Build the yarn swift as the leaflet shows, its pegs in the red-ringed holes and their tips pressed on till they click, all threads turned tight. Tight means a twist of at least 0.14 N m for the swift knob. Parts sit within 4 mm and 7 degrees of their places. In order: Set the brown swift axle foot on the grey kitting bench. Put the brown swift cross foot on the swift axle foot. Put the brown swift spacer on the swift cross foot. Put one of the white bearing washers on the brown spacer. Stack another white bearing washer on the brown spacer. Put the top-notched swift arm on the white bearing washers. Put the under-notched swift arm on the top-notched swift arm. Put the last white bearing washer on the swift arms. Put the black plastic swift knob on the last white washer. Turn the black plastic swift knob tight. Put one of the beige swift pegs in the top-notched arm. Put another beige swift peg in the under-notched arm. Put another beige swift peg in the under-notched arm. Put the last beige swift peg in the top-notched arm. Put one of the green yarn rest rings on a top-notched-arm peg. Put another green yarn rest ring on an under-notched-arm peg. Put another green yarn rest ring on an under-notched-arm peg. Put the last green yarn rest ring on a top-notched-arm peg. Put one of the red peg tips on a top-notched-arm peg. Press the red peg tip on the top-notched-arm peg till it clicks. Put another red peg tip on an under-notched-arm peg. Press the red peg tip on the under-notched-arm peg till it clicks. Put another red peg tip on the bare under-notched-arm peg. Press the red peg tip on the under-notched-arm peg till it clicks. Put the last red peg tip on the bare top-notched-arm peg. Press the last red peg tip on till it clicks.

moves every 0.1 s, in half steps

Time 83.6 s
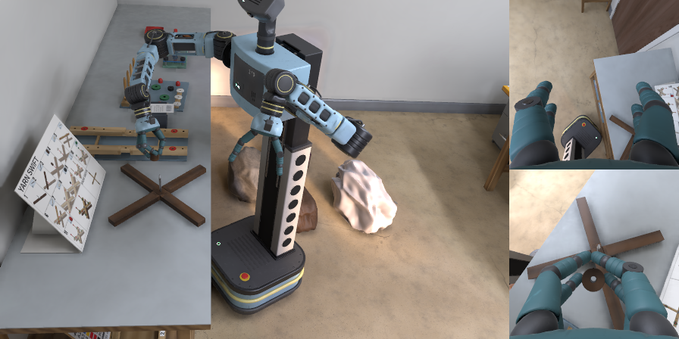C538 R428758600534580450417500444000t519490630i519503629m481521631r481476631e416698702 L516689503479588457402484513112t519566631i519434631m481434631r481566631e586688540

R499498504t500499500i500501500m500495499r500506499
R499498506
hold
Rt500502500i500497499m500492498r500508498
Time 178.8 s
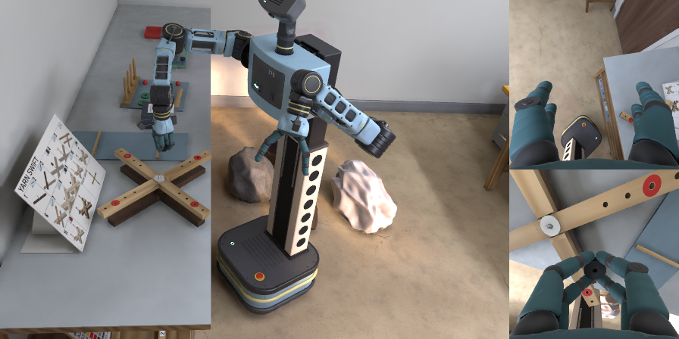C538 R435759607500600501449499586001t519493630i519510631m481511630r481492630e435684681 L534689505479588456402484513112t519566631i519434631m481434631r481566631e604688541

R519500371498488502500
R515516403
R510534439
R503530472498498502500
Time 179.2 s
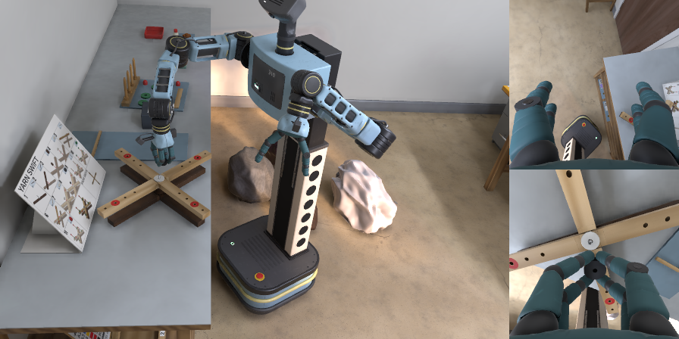C538 R437761589500600501445499584001t519493630i519510631m481511630r481492630e442688664 L534689505479588457402484513112t519566631i519434631m481434631r481566631e604688541

R500518490
hold
hold
hold
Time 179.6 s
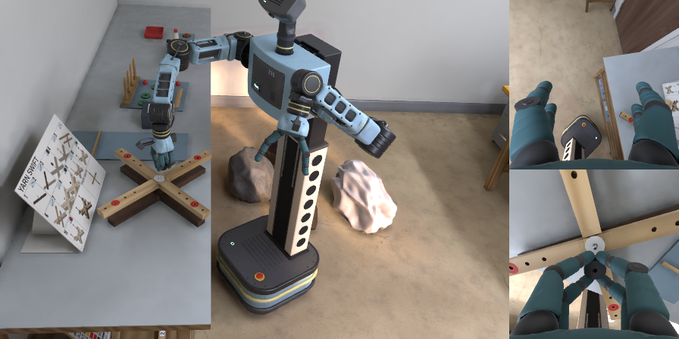C538 R437763588500600500445500583001t519493630i519510631m481511630r481492630e443690662 L534689505479588456402484513112t519566631i519434631m481434631r481566631e604688541

hold
hold
R499498506
R498498508
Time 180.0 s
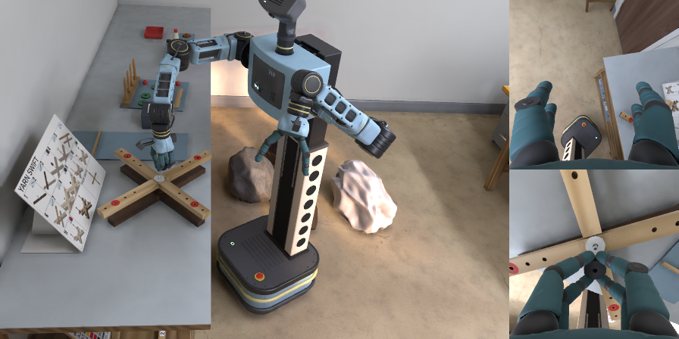C538 R437763588500600500445500583001t519493630i519510631m481511630r481492630e443690662 L534689505479588457402484513112t519566631i519434631m481434631r481566631e604688541

hold
hold
hold
hold
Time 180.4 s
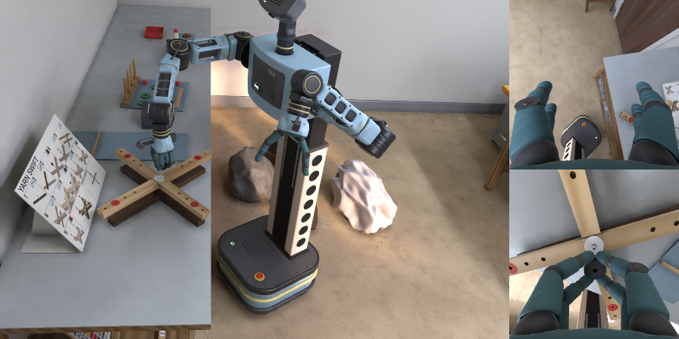C538 R437763588500600500445500583001t519493630i519510631m481511630r481492630e442690663 L534689505479588457402484513112t519566631i519434631m481434631r481566631e604688541

R489510494
R478522486
R478526486
R485526491
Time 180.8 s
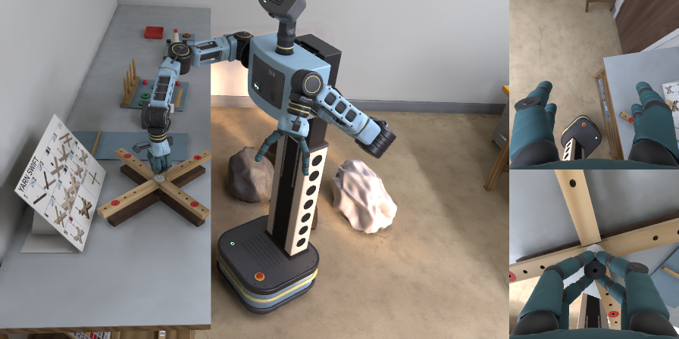C538 R434766586500600501445500583001t519493630i519510631m481511630r481492630e444692660 L534689505479588457402484513112t519566631i519434631m481434631r481566631e604688541

R495524497
R498522500
R500522502498500500500
R501522504
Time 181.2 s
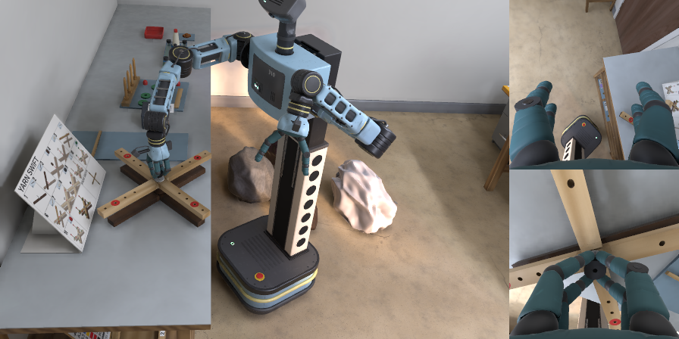C538 R434770586500600500445500583001t519493630i519510631m481511630r481492630e445695659 L534689505479588457402484513112t519566631i519434631m481434631r481566631e604688541

hold
hold
R502502502
hold
hold
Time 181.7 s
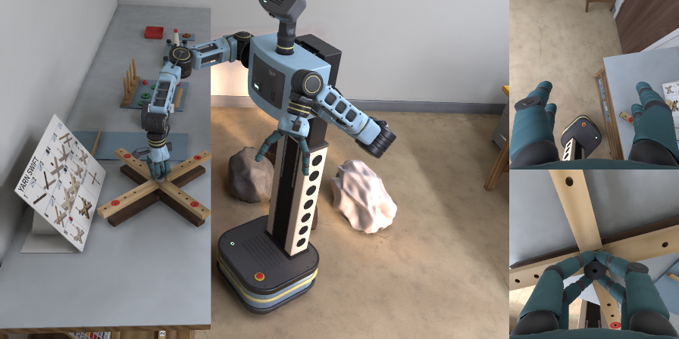C538 R434772586500600500445500583001t519493630i519510631m481511630r481492630e445695659 L534689505479588457402484513112t519566631i519434631m481434631r481566631e604688541

R502502502500516500500
R502502502500536500500
R502502502500572500500
R502502502500604500500
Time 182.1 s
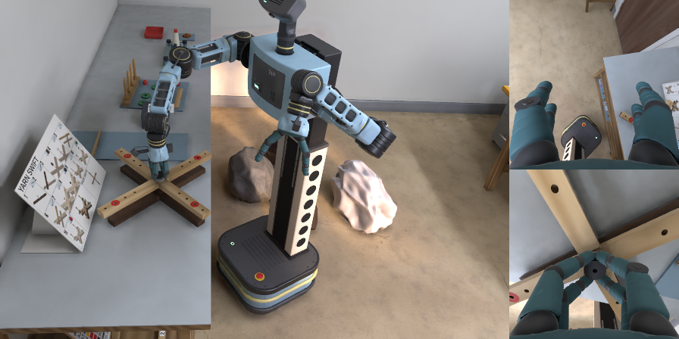C538 R434772586500600500467500594001t519493630i519510631m481511630r481492630e445695659 L534689505479588457402484513112t519566631i519434631m481434631r481566631e604688541

R502502502500628500500
R502502502500638500500
R502502502498642500500
R502502502498642500500e503490496
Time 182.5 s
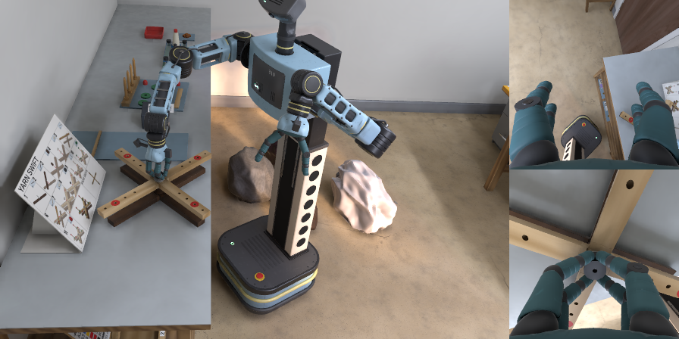C538 R433772586500600500542500591001t519493630i519510631m481511630r481492630e445695658 L534689505479588457402484513112t519566631i519434631m481434631r481566631e604688541

R502502502500642500500
R504502503500644500500
R504502503500644500500
R504502503500644500500
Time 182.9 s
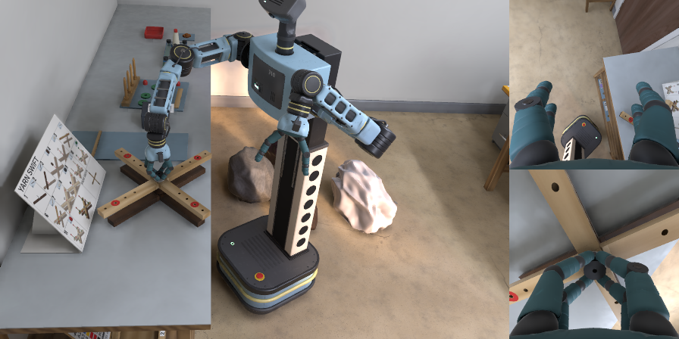C538 R433772586499600500595501531001t519493630i519510631m481511630r481491630e446693658 L534689505479588457402484513112t519566631i519434631m481434631r481566631e604688541

R502502502500642500500
R502502502498642500500
R502502500498642500500
R502504500498642500500
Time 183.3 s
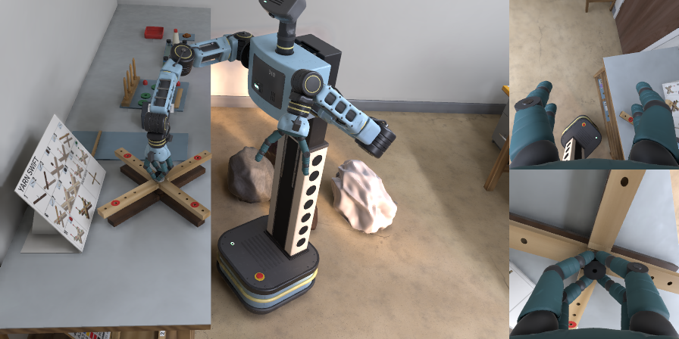C538 R433772586500600500588500453001t519493630i519510631m481511630r481491630e446692658 L534689505479588456402484513112t519566631i519434631m481434631r481566631e604688541

R502504500500644500500
R502504500500638500500
R502502500500614500500
R500502500498582500500
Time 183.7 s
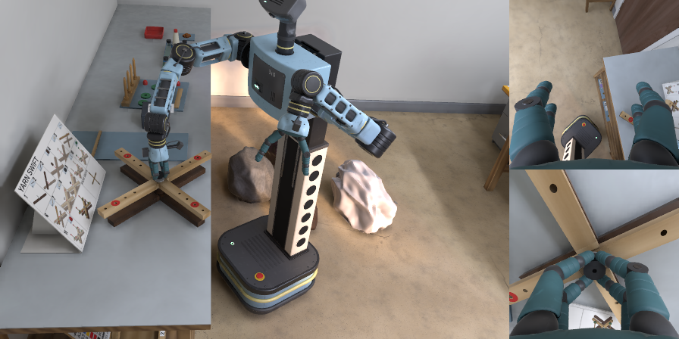C538 R434772586500600501535501406001t519493630i519510630m481511630r481491630e446691657 L534689505479588457402484513112t519566631i519434631m481434631r481566631e604688541

R500502500498548500500
hold
hold
hold
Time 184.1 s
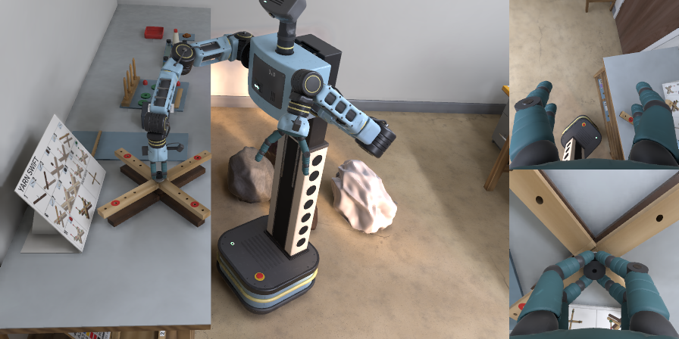C538 R434772586500600500521500402001t519493630i519510630m481511630r481491630e446691657 L534689505479588456402484513112t519566631i519434631m481434631r481566631e604688541

R500502500500502500500
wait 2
Rt500504499i500494498m500495499r500506498
Rt500499500i500501500m500499500r500499500
Rt500498500i500502500m500502500r500498500
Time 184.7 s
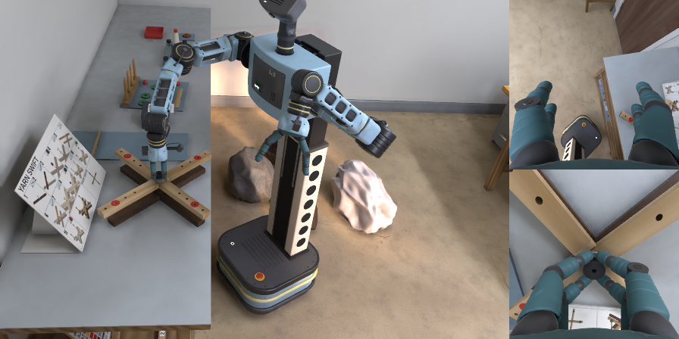C538 R433772586500600500520500402003t520491631i519511631m481511630r481489631e446691657 L534689505479588457402484513112t519566631i519434631m481434631r481566631e604688541

Rt500496500i500504500m500504500r500496500
Rt499490500i500509500m500510500r500492500
Rt499489500i500511500m500512500r500490500
Rt499489500i500509500m500508501r500490500
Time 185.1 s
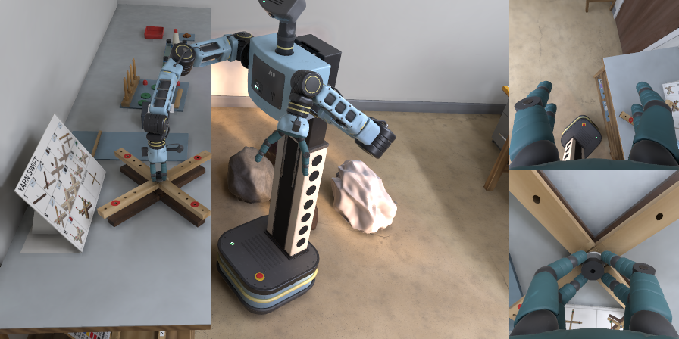C538 R433772585500600500520500402021t519481631i519519631m481520630r481481631e446691657 L534689505479588457402484513112t519566631i519434631m481434631r481566631e604688541

Rt499495500i500504500m500502500r500496500
R503498505500492500500t500500501i500500501m500499500
R501498504500476500500i500499500m500498500r500502500
R502498502500446500500t500502500
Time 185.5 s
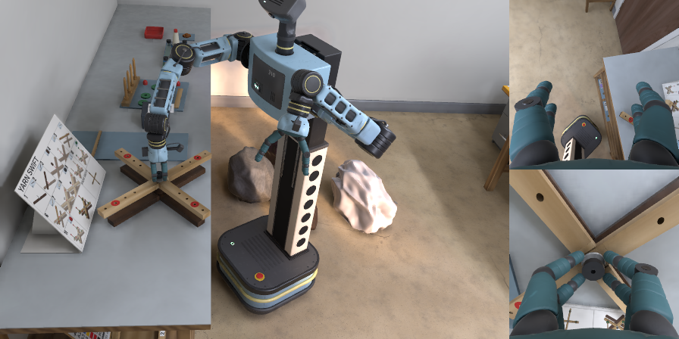C538 R434772586500600500528501404025t519479631i519521631m481520630r481479631e446691657 L534689505479588456402484513112t519566631i519434631m481434631r481566631e604688541

R500498502500410500500
R501498504500382500500
R501498504500366500500
R501498504500358500500
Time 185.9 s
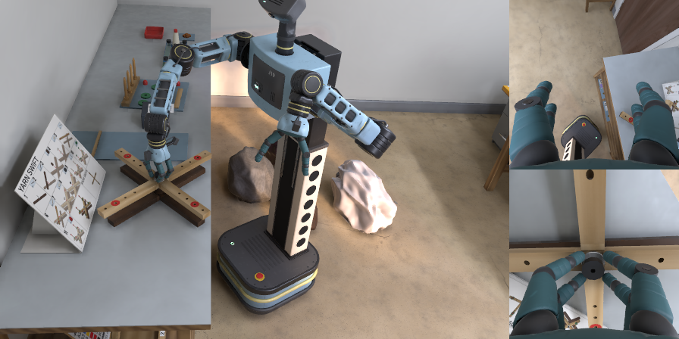C538 R434772586500600500581500441024t518480631i519520631m481520631r481480631e446692657 L534689505479588457402484513112t519566631i519434631m481434631r481566631e604688541

R499498504500356500500
R499498504500356500500e500506500
R502498502500356500500
R502498502500356500500
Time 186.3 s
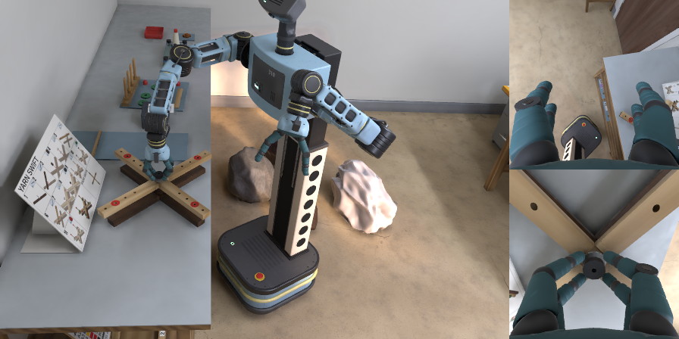C538 R434772586500600500598500520024t518480631i519520631m481520631r481480631e446693658 L534689505479588457402484513112t519566631i519434631m481434631r481566631e604688541

R502498502500356500500
R499496504500356500500
R499498504500356500500
R501498504500356500500
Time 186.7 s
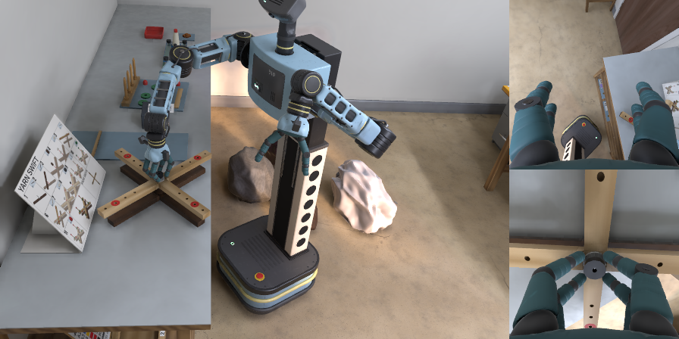C538 R433772586500600500552500585024t518480631i519520631m481520631r481480631e445694658 L534689505479588457402484513112t519566631i519434631m481434631r481566631e604688541

R501498504498356500500
R501496504498356500500
R501496504498356500500
R502498502500356500500
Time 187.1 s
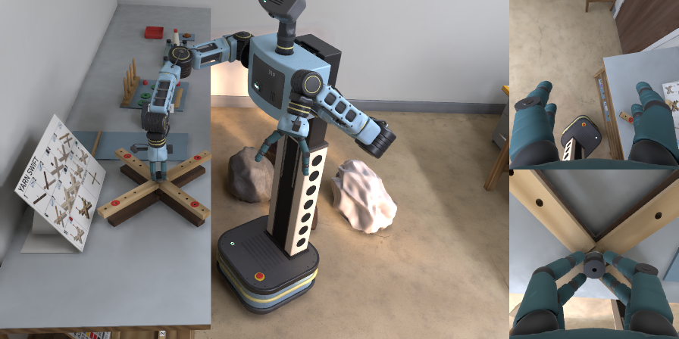C538 R434771586500600500472500596024t518480631i519520631m481520631r481480631e445695659 L534689505479588457402484513112t519566631i519434631m481434631r481566631e604688541

R502498502500356500500
R500498502500356500500
R499498504500356500500
R499498504500356500500e503498496
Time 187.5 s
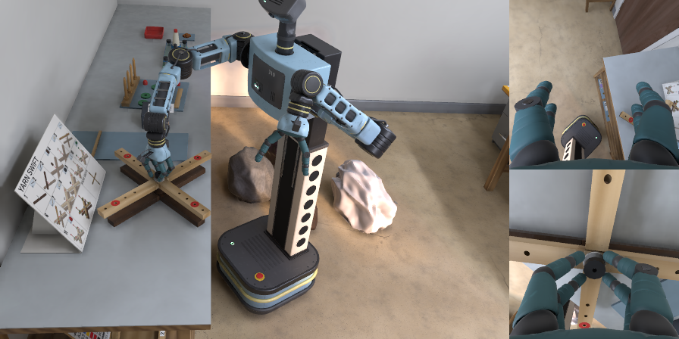C538 R433771586500600500411500545024t518480631i519520631m481520631r481480631e445696659 L534689505479588457402484513112t519566631i519434631m481434631r481566631e604688541

R501498504500356500500
R501496504498356500500
R502496502498356500500
R499498504500372500500
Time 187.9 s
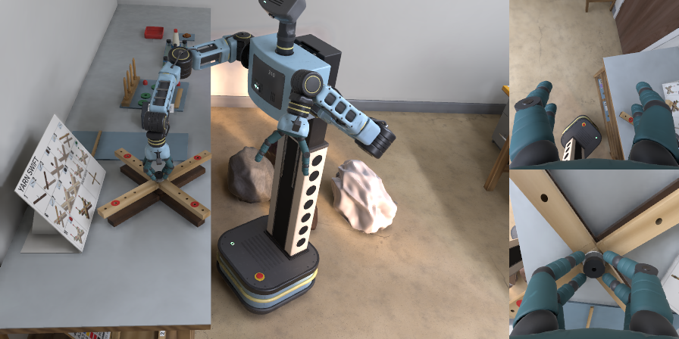C538 R433771586500600500406500465024t518480631i519520631m481520631r481480631e445696659 L534689505479588457402484513112t519566631i519434631m481434631r481566631e604688541

R501498504500402500500
R502498502500436500500
R502498502
hold
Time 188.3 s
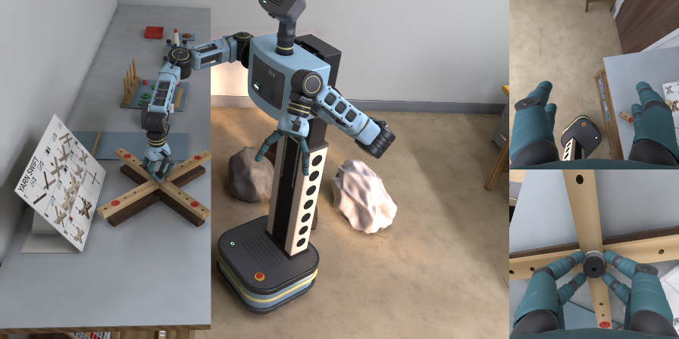C538 R433771586500600500425500434024t518480631i519520631m481520631r481480631e445696660 L534689505479588457402484513112t519566631i519434631m481434631r481566631e604688541

hold
Rt500504500i500496500m500496500r500504500
hold
Rt500504500
